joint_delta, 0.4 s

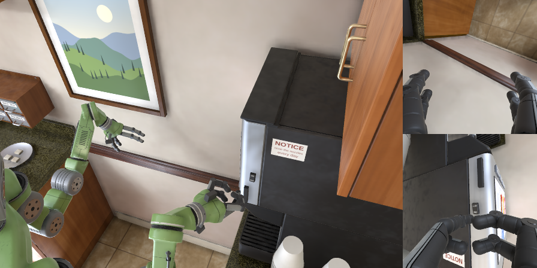R joints 25 26 78 64 162 125 41, 610 -323 1497, 94 4 -35, -4 100 1, 0, tips 0 0 147, 18 11 108, -18 11 108, -18 -11 108. L joints 32 12 81 37 149 145 62, 580 384 1193, 43 -22 -87, -63 62 -47, 126, tips 18 74 147, 18 -74 147, -18 -74 147, -18 74 147. Torso joints 780. Camera 227 -719 2267, 42 59 -69, 78 -62 -6

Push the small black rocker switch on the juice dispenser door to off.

R464530435480511416533500i500500500m500500500r500500500 L500499501500500501499500
